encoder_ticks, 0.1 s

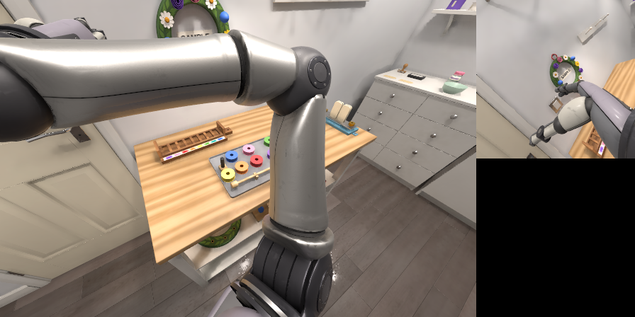R joints 153 35 70 110 52 98 -3, 502 -113 482, 99 11 1, 11 -99 0, 81, tips 13 -11 103, 20 89 104, 5 90 105, -8 33 59. Torso joints 692. Base. Head -50 45. Camera 102 -64 517, 45 -54 -71, -77 -64 0
3792,2443,2845,3301,2642,3164,2019,81,13,-11,103,20,89,104,5,90,105,-8,33,59,692,0,0,2048,1474,2565

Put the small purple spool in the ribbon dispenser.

3791,2444,2844,3301,2637,3160,2020,81,13,-10,103,20,89,104,5,90,105,-8,34,56,692,0,0,2048,1474,2564
